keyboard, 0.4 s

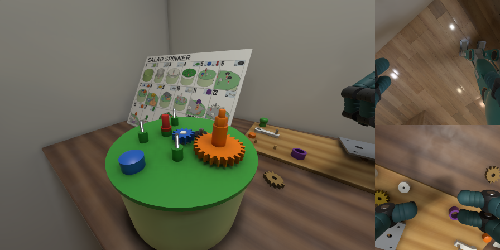R 304 82 164, -2 100 -3, -98 -2 19, 41, tips 0 -30 130, 12 28 131, -12 29 130. L -437 -85 -72, -1 100 1, 97 0 23, 112, tips 0 65 146, 12 -64 147, -12 -64 147. Base. Head -14 24. Camera 216, 0 41 91, 100 0 0

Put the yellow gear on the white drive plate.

R> d87 f26 w8 i1 e31 l1
